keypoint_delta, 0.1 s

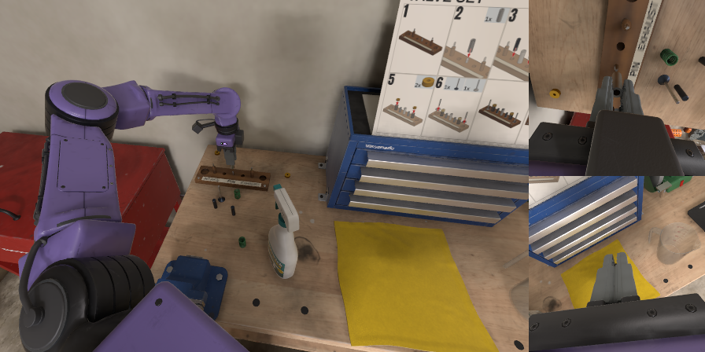R 422 273 129, 38 64 67, 87 1 -50, 4. L -110 569 588, -1 100 0, -14 0 -99, 14. Base. Head 35 48. Camera 1546, 0 74 67, 100 0 0

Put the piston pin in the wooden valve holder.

R500500500504500497497500502 L499502500501501504499500495 B500500500 E499500
